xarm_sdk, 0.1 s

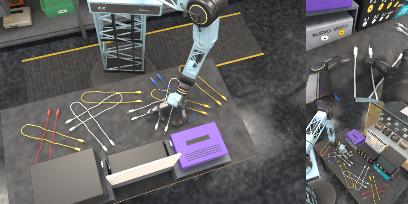R 613 299 30, 70 -33 -63, -31 -94 15, 28, tips 0 -27 158, 30 125 157, 0 25 160, -30 119 162. Base. Camera 1095 138 1374, -41 5 -91, 0 100 6
arm.set_servo_cartesian([612.9, 298.8, 29.8, 166.7, -49.7, -8.3])
arm.set_gripper_position(156)
arm.move_thumb(0.0, -26.6, 158.0)
arm.move_index(30.3, 124.9, 156.5)
arm.move_middle(0.0, 24.7, 160.0)
arm.move_ring(-30.3, 118.8, 162.1)
base.move(0.0, 0.0, 0.0)

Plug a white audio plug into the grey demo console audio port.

arm.set_servo_cartesian([621.7, 294.7, 27.1, 166.6, -49.6, -7.7])
arm.move_thumb(0.0, -26.6, 158.2)
arm.move_index(30.3, 125.0, 156.5)
arm.move_middle(0.0, 24.9, 159.6)
arm.move_ring(-30.3, 124.3, 156.6)
